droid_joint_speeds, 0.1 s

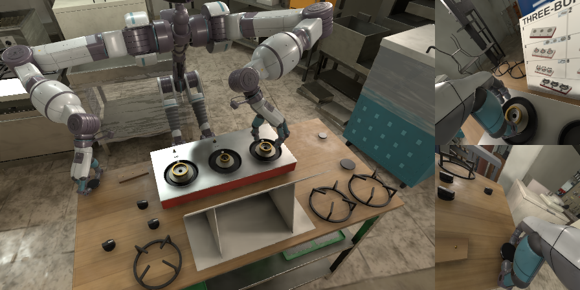R joints 138 92 -125 125 -138 64 -102, 585 -521 -1, 1 -1 -100, 86 -50 2, 26, tips 24 26 133, 25 90 135, 9 55 78. L joints 138 40 -109 114 68 -97 122, 721 169 142, 1 -1 -100, -66 -76 0, 60, tips 21 -17 154, 33 -99 155, 9 -96 154. Torso joints 402. Base. Camera 1336 -237 817, -68 22 -70, 33 94 -2

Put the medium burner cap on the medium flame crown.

[0.00, 0.00, 0.00, 0.00, 0.00, 0.00, 0.00, 0.91, 0.000, 0.000, 0.000, 0.000, 0.000, 0.000, 0.000, 0.000, 0.000, 0.00, 0.00, 0.00, 0.00, 0.00, 0.00, 0.00, 0.42, 0.009, 0.098, -0.007, -0.025, -0.074, -0.006, -0.003, 0.155, -0.245, 0.000, 0.000, 0.000, 0.00]
